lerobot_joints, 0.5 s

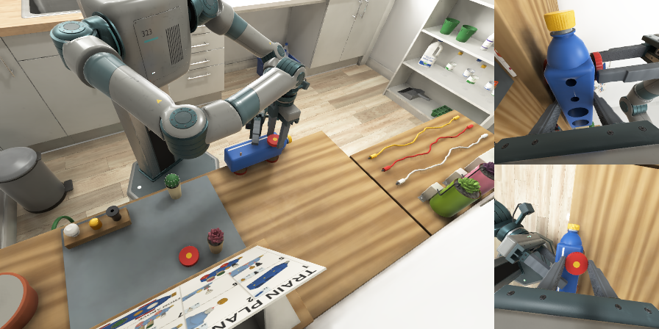R joints 84 6 -82 90 -97 97 17, 574 77 884, 0 0 -100, 91 -41 0, 55. L joints 34 50 -77 120 -82 -15 -142, 519 30 828, 53 -85 0, 1 0 100, 69. Torso joints 634. Base. Camera 844 -518 1506, -34 54 -77, 79 60 7
{"right_j1.pos": 83.7, "right_j2.pos": 6.2, "right_j3.pos": -82.2, "right_j4.pos": 90.3, "right_j5.pos": -96.6, "right_j6.pos": 96.9, "right_j7.pos": 17.2, "right_grip.pos": 43, "left_j1.pos": 34.5, "left_j2.pos": 50.4, "left_j3.pos": -77.2, "left_j4.pos": 120.5, "left_j5.pos": -82.4, "left_j6.pos": -14.7, "left_j7.pos": -141.9, "left_grip.pos": 54, "t1.pos": 634.1, "forward.pos": 0.0, "left.pos": 0.0, "turn_left.pos": 0.0}

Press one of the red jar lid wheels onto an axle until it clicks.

{"right_j1.pos": 82.7, "right_j2.pos": 6.2, "right_j3.pos": -83.0, "right_j4.pos": 90.0, "right_j5.pos": -97.6, "right_j6.pos": 96.0, "right_j7.pos": 16.8, "right_grip.pos": 35, "left_j1.pos": 34.4, "left_j2.pos": 50.3, "left_j3.pos": -77.1, "left_j4.pos": 120.4, "left_j5.pos": -82.7, "left_j6.pos": -14.8, "left_j7.pos": -141.5, "left_grip.pos": 47, "t1.pos": 634.0, "forward.pos": 0.0, "left.pos": 0.0, "turn_left.pos": 0.0}
